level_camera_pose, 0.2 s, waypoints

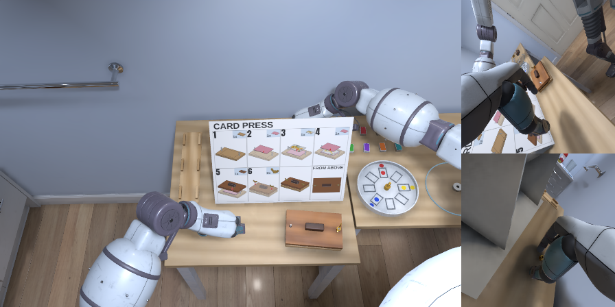R 207 1169 754, -5 99 13, -100 -4 -6, 23, tips 22 28 153, 22 89 155, 9 54 92. L -66 1015 359, 6 94 35, -99 2 10, 48, tips 21 -11 153, 22 -105 155, 9 -54 93. Base. Camera 1991, -4 87 50, 100 4 0
R552792438495599513400496494023t500500500i500500500m500500500 L483754340506594535401502510048t500500500i500500500m500500500 B500500500

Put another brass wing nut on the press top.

R552792439495599513400496493023t500499501 Lt500501500m500500499
